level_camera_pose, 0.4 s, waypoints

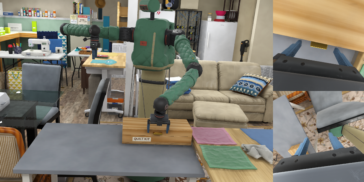R -318 363 2180, 0 100 0, 8 0 100, 67. L 169 727 1619, -1 96 27, 100 0 3, 110. Base. Camera 836, 1 28 96, 100 -5 0
R421591795500600500508500600067 L542682655499596527600500503110 B500500500

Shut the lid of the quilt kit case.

R420591795500600500508500600110 L544670656500596526600500502110
